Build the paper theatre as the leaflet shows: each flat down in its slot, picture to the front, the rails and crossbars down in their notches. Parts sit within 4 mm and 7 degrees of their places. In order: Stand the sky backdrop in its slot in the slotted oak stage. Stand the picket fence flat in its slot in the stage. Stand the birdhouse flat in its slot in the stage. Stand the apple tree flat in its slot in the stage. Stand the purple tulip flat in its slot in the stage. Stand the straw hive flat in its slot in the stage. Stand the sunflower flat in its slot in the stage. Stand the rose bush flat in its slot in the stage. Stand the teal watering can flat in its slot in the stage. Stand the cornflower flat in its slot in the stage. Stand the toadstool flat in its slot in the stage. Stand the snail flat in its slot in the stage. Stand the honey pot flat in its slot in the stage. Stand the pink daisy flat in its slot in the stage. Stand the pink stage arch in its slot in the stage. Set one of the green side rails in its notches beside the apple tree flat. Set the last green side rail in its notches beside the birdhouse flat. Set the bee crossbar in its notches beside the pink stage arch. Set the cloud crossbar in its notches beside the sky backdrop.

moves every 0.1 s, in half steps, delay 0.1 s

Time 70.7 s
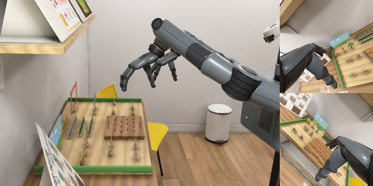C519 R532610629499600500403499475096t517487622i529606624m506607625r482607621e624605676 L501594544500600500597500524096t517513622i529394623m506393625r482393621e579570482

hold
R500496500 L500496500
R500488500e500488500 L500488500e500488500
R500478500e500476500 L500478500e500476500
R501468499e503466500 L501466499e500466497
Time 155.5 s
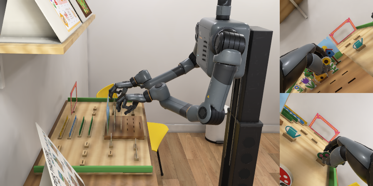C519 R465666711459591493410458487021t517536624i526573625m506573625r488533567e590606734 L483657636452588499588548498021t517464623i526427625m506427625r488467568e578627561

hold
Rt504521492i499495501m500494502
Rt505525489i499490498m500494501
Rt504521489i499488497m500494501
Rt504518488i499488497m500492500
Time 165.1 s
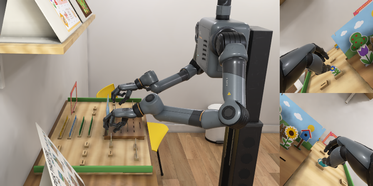C519 R472656670458591494410458487020t517537623i526573624m506573625r488533567e590614724 L474655577460591501591540499021t517464623i526427625m506427625r488467568e591614526

R477514523
R489508511500500497500
R497502503
R501500499500500500500
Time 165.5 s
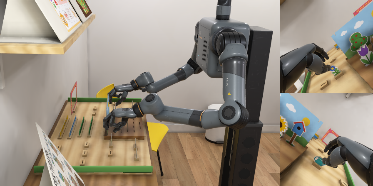C519 R467659674459591494410459487020t517537623i526573624m506573625r488533567e586613725 L475655577460591501591540499021t517464623i526427625m506427625r488467568e591614526

R501500499
hold
R500502500
R500512500
R500522497
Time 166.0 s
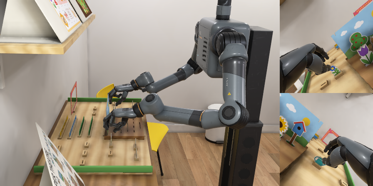C519 R467659674459591493410458487020t517537623i526573624m506573625r488533567e586613725 L475655577460591501591540499021t517464623i526427625m506427625r488467568e591614526

R500526497
R501526499
R500524500
R500520500
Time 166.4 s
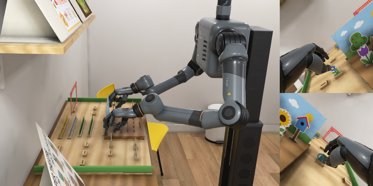C519 R467664674459591494410458487020t517537623i526573624m506573625r488533567e587616722 L474655577460591501591540499021t517464623i526427625m506427625r488467568e591614526

hold
hold
R500500500500498500500
hold
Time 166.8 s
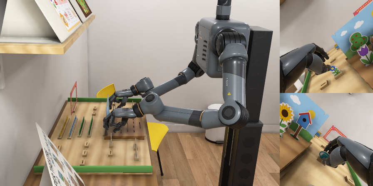C519 R467667674459591493410458487020t517537623i526573624m506573625r488533567e587617720 L474655577460591501591540499021t517464623i526427625m506427625r488467568e591614526

hold
Rt502510498i499494501m500493500
Rt505525489i499492500m500494501
Ri499491499m500494501
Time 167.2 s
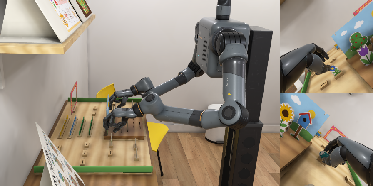C519 R467667674459591493410458486011t518542622i526570625m506570625r488533567e587617720 L474655577460591501591540499021t517464623i526427625m506427625r488467568e591614526

Rt504517490i499490498m500494501
Rt505522484i499490497m500493500
Rt505523482i499489497m500492499
Rm500491498
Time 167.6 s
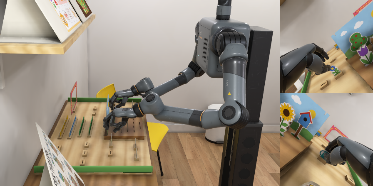C519 R468667674459591493410459486000t521554616i525566625m506564627r488533567e587617720 L475655577460591501591540499021t517464623i526427625m506427625r488467568e591614526

R496496499
R494496497m500491497
Rt503520485
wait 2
R497494497499500507500
R499490499499500513500
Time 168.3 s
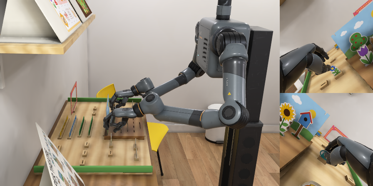C519 R468668674459591493410459486000t521555615i525566625m506564627r488533567e588617720 L475655577460591501591540499021t517464623i526427625m506427625r488467568e591614526

R500472500e514502497
R503448494500500506500e500484525
R521442479
R540446460
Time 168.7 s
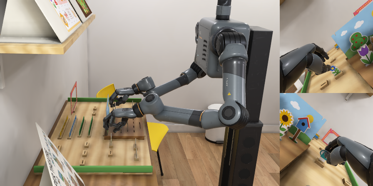C519 R468662673453588493413453486000t520557614i525567625m506565628r488533567e591617720 L474655577460591501591540499021t517464623i526427625m506427625r488467568e591614526

R557460441499502501500
R567478428
R567496425500500503500e545518460 L501500499
R562510427e542516458
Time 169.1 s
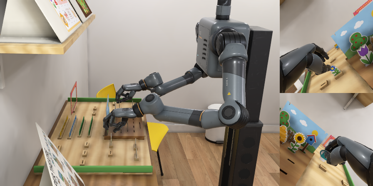C519 R479653662453588493413452487000t520557614i525567625m506565628r488533567e598617718 L474655577460591501591540499021t517464623i526427625m506427625r488467568e591614526

R550518436499500501500
R538520448
R528518460
R520514472
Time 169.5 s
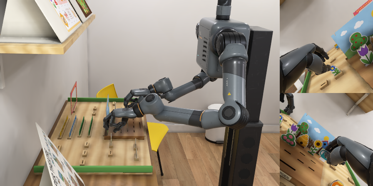C519 R490656648451587493414451488000t520557614i525567625m506565628r488533567e606621708 L475655577460591501591540499021t517464623i526427625m506427625r488467568e591614526

R510508484
hold
hold
hold
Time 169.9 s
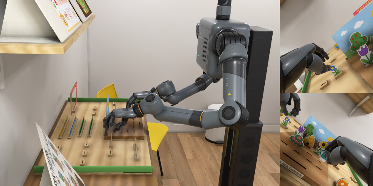C519 R493658644451587493414451488000t520557614i525567625m506565628r488533567e608621705 L475655577460591501591540499021t517464623i526427625m506427625r488467568e591614526

hold
R497504500500500503500 L500504500
R496508499501502504500 L499510501
R496510499501504504500 L500512503499500501500
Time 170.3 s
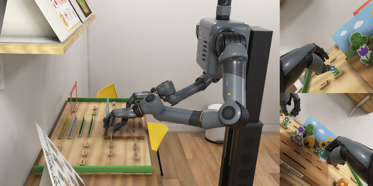C519 R492658644451587493414450488000t520557614i525567625m506565628r488533567e608621705 L474655577460591501591540499021t517464623i526427625m506427625r488467568e591615526

R494508500500504506500 L500510503
R496510501500504506500 L500510500
R497510500500504506500 L500510500
R496510499 L500510500
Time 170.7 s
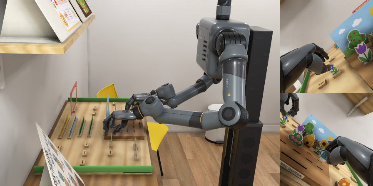C519 R491660644447585495416447490000t520557614i525567625m506565628r488533567e609622702 L474658577459591501591541499021t517464623i526427625m506427625r488467568e591616528

R493508499 L500510500
R494508500 L500510500
R494508500 L500510500
R494508500 L500510500
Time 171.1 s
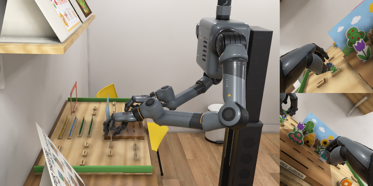C519 R490662644446584495416446491000t520557614i525567625m506565628r488533567e608623701 L474660577459591501591541499021t517464623i526427625m506427625r488467568e591616529

R497506500 L500510500
R497504500 L500512500
R497504500 L500512500
R499504499 L500510500
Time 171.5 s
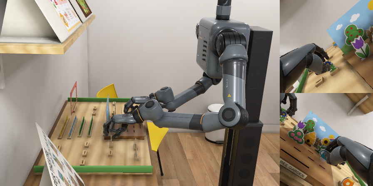C519 R489664644446584495416446491000t520557614i525567625m506565628r488533567e607623700 L474663577459591501591541499021t517464623i526427625m506427625r488467568e592617530

R500506500 L500510500
R500508500
R501510501
R500510500
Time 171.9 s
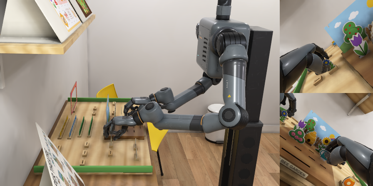C519 R489665644446584495416446491000t520557614i525568625m506565628r488533567e607623700 L474665577459591501591541499021t517464623i526427625m506427625r488467568e592618531

R500508500
R500504500
hold
hold
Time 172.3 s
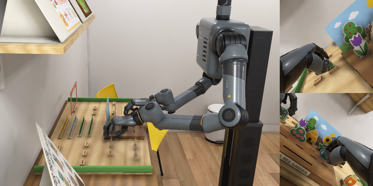C519 R489666644446584495417446491000t520557614i525568625m506565628r488533567e607623700 L474665577459591501591541499021t517464623i526427625m506427625r488467568e592618531

Rt500492504i501507500m500508500
Rt500486507i501506500m500507500
Rt499482508i501506499m500507499
Rt499489505i500504500m500504500
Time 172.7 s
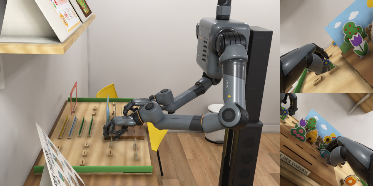C519 R489667644446584495416446491007t520548619i526573625m506571628r488533567e607623700 L474665577459591501591541499021t517464623i526427625m506427625r488467568e592618531

Rt498498502i500501500m500501499
Rt498503500i500499500m500500498
Rt498506499i500498500
Rt499503499m500500499
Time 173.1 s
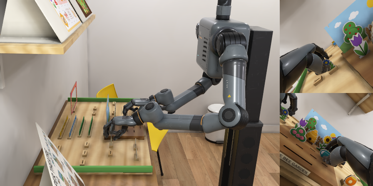C519 R489667644446584495416446491013t518544622i526574624m506573626r488533567e607623700 L474665577459591501591541499021t517464623i526427625m506427625r488467568e592618531

Rt500499500
Rt500497501
Rt500497501
Rt500498501
Rm500500499 Lt502490498i499507500m500506500
Lt505474489i499508500m500506501
Rt500498501 Li499509498m500506501
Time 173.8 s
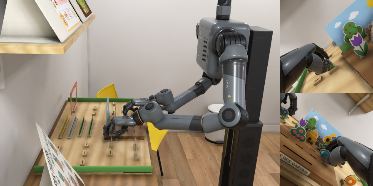C519 R489667644446584495416446491013t518543622i526574625m506573625r488533567e607623700 L474665577459591501591541499017t517462623i526429625m506428625r488467568e592618531

Lt504483490i499510498m500506501
Rt501499500 L496498501t505479485i499511497m500507500
L496498501t506477482m500508499
Rt501500498 Lm500509498
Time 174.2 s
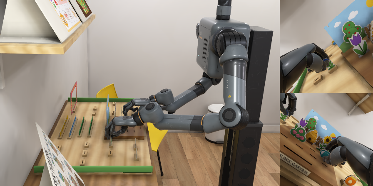C519 R489666644446584495417446491014t518543622i526574625m506573624r488533567e607623700 L475665577459591501591541499000t520447617i525434625m506435626r488467568e592618531

Rt500500499 Lt505479483
Rt499500500 Lt504480484m500509497
Rt499500501 Lt503480485
hold
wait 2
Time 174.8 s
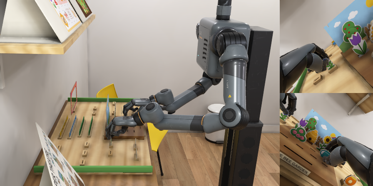C519 R489667644446584495417446491014t518543622i526574625m506573624r488533567e607623700 L475665577459591501591541499000t521445615i525434625m506436627r488467568e592618531

R499480501500500497500 L497496500500500506500e504502501
R499458504e503496508 L499492501500500511500e516504507
R507444518500500497500 L499474501
R517440537500500494500 L501452504500500506500
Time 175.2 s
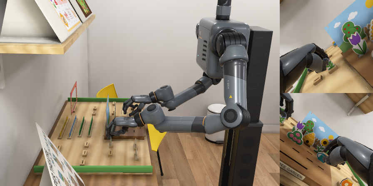C519 R489661645447585495416447491014t518543622i526574625m506573624r488533567e607623701 L475665577455589501589545499000t521444615i525433625m506436627r488467568e594618532

R527450561500498494500 L517438514
R530466578500498494500 L532434527
R524482589500500494500 L545438542e516494490
R515494592500500494500 L552448555e517502503
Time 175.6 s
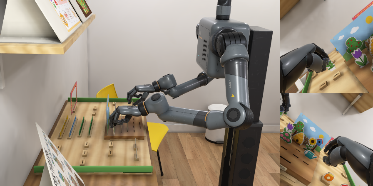C519 R495651658451587494413451490014t518543622i526574625m506573624r488533567e613617712 L479651581454589501589546499000t521443614i525432625m506435628r488467568e596616529

R507502595500498494500 L552460569e517512520
R500510593501498493500 L549470578501500501500e514518534
R491516590 L542482585e507524544
R487518583501500496500 L535494589e499528552
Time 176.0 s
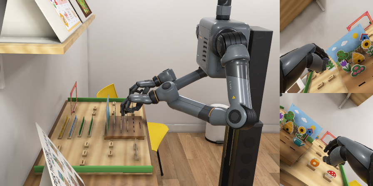C519 R497653679455589494412455488014t518543622i526574625m506573624r488533567e617606725 L491643596453588501588547499000t521443614i525432625m506435628r488467568e600618532

R487520572500500494500 L527508592e491528559
R486516557 L518518592e487526561
R490514541500500497500 L510530586500500503500e483524559
R494510528 L503536576e480518554
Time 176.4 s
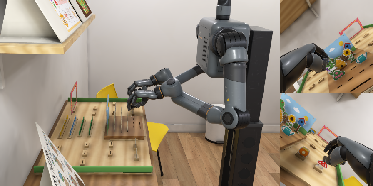C519 R494656693458590494410457488014t518543622i526574625m506573624r488533567e616601731 L496645616453588501588547500000t521443614i525432625m506435628r488467568e598624545

R497504514 L496538564
L491536545
L493532530
L493524518
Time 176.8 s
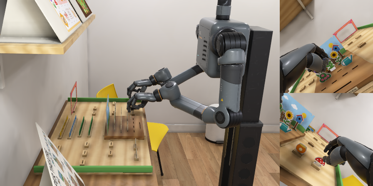C519 R494657696459591493410458488014t518543622i526574625m506573624r488533567e615600732 L495653629452588501588548500000t521443614i525432625m506435628r488467568e594627556

L496512510
hold
hold
hold
hold
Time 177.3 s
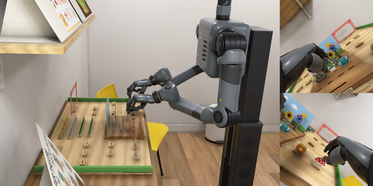C519 R494657696458591494410458488014t518543622i526574625m506573624r488533567e615600732 L494655631452588501588548500000t521443614i525432625m506435628r488467568e593628558

hold
R500504500 L499504499
R500508500501500499500 L497508500499500501500
R501510499 L496510499499498501500
R501510499 L496508501500498503500
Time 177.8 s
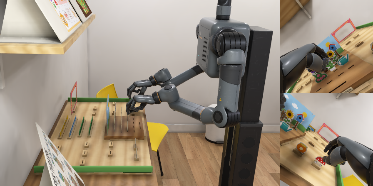C519 R494658696459591494410459488014t518543622i526574625m506573624r488533567e615600732 L494656631451587500587549499000t521443614i525432625m506435628r488467568e592628558

R500510500500502500500 L496508501500498503500
R500510500 L497508500
R500510500 L496508499499498501500
R500510500 L493510499
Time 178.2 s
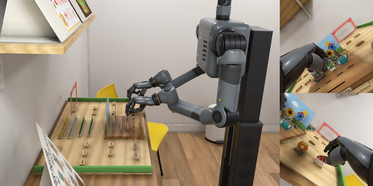C519 R494661696459591495410459488014t518543622i526574625m506573624r488533567e616602730 L493658631450587500587550501000t521443614i525432625m506435628r488467568e592628558

R501510499 L493510499
R500510500 L494508500
R501510501 L497506500
R500508500 L497506500
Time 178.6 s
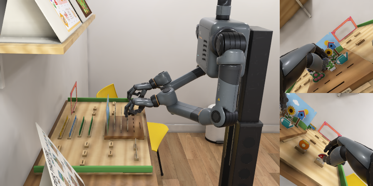C519 R494663696459591495410459489014t518543622i526574625m506573624r488533567e616603728 L492660630450586499586550501000t521443614i525432625m506435628r488467568e591628559

R500508500 L497506500
R500510500 L497504500
R500510500 L499506499
R500510500 L500510500
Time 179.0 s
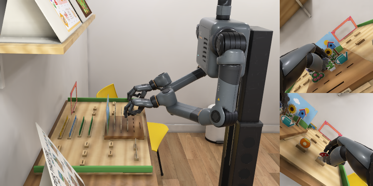C519 R494665696459591495410459488014t518543622i526574625m506573624r488533567e616605727 L491661630450586499586550501000t521443614i525432625m506435628r488467568e590628559

R499506499 L500510500
L501508499
R500500500 L503508500
L503508500
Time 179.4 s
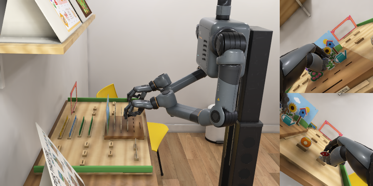C519 R494666696459591495410459489014t518543622i526574625m506573624r488533567e616606725 L491663630450586499586550501000t521443614i525432625m506435628r488467568e590628559

L500506500
hold
hold
Lt502495497i500501500m500498500
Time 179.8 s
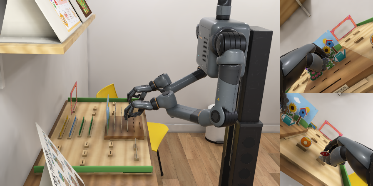C519 R494666696459591495410459489014t518543622i526574625m506573624r488533567e616606725 L492664631450586499586550501000t521442614i525432625m506435628r488467568e590628559

Lt497522508i501493500m500492500
Lt497526510
Lt497527509i501494499m500494500
Lt498510503i500499500m500499499
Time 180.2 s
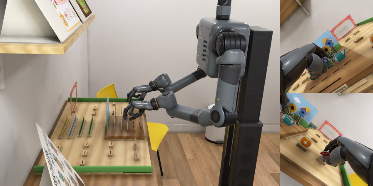C519 R494666696459591495410459489014t518543622i526574625m506573624r488533567e616606725 L492664630450586499586550501019t518462622i526426625m506428628r488467568e590628559

Lt499499500i500502500m500500498
Lt499495500
Lm500500498
hold
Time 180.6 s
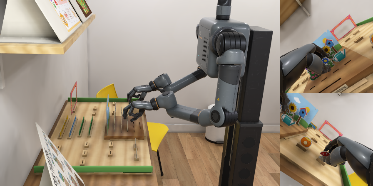C519 R494666696459591495410459489014t518543622i526574625m506573624r488533567e616606725 L492664630450586499586550501022t517465624i526427625m506427626r488467568e590628559

hold
Rt505519490i499495501m500494501
Ri499491499
Rt504516491i499490498m500494501
Rt504519487i499490498m500494501
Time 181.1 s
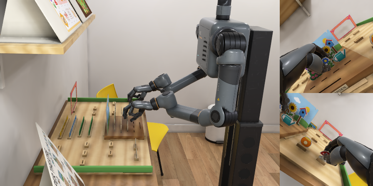C519 R494667696459591495410459489000t520553617i525569625m506569625r488533567e616606725 L492664631450586499586550501021t517464624i526427625m506427625r488467568e590628559

Rt505521484i499490498m500494501
Rt504521483i499489497m500494501
Rt504520484m500492499
R494496497t503519486 L499500499
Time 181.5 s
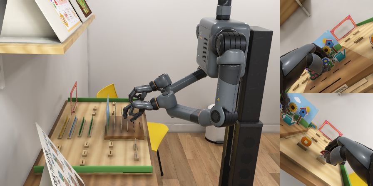C519 R494667696459591495410459489000t522557615i525568625m506566628r488533567e617606725 L492664631450586499586550501021t517464624i526427625m506427625r488467568e590628559

hold
Rt502518487
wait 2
R496496499499498507500 L499478499
R499492499499498513500 L500452494
R500474500500500508500 L507440476500502497500e513498479
